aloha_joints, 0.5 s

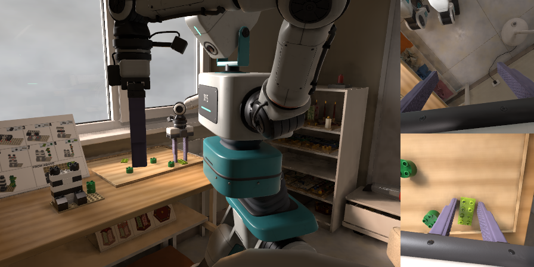R joints 80 131 -105 118 85 -67 -121, 126 -570 22, 0 0 -100, -95 -31 0, 44. L joints -18 132 42 114 -47 88 -135, 355 260 316, 0 0 -100, 0 100 0, 128. Torso joints 306. Base. Camera 369 811 467, -24 -95 -22, -97 24 0
[-0.316, 2.307, 0.727, 1.982, -0.823, 1.531, -2.358, 1.00, 1.403, 2.294, -1.830, 2.057, 1.488, -1.178, -2.116, 0.35, 0.306, 0.000, 0.000, 0.000]

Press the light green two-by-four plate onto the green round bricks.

[-0.316, 2.308, 0.727, 1.982, -0.823, 1.531, -2.358, 1.00, 1.403, 2.293, -1.834, 2.056, 1.485, -1.174, -2.115, 0.07, 0.306, 0.000, 0.000, 0.000]
